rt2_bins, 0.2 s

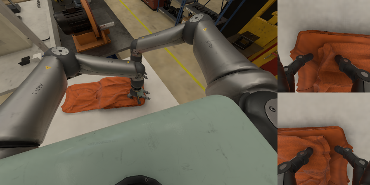R 574 -122 79, 5 7 -100, -16 -98 -7, 45, tips 0 -32 144, 23 103 129, 0 31 147, -23 103 129. L 393 -81 76, 2 5 -100, 17 98 5, 45, tips 0 33 145, 23 -100 132, 0 -30 146, -23 -101 130. Base. Camera 115 -20 738, 42 -13 -90, -29 -96 0

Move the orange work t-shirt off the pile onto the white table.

0 128 129 128 129 128 128 172 128 131 128 128 128 128 128 125 128 128 128 128 128 128 128 128 128 128 170 128 126 128 128 128 128 128 130 128 128 128 128 128 128 128
